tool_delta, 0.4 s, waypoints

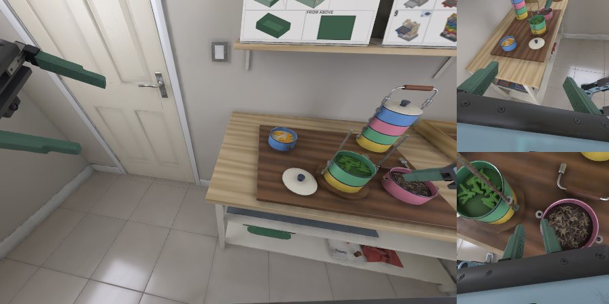R 525 341 269, -21 82 54, 94 1 35, 28. L -211 106 204, 84 49 25, 4 39 -92, 110. Base. Head -1 43. Camera 465, 0 68 73, 100 0 0

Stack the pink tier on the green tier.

R463511544498499500500 L500500500
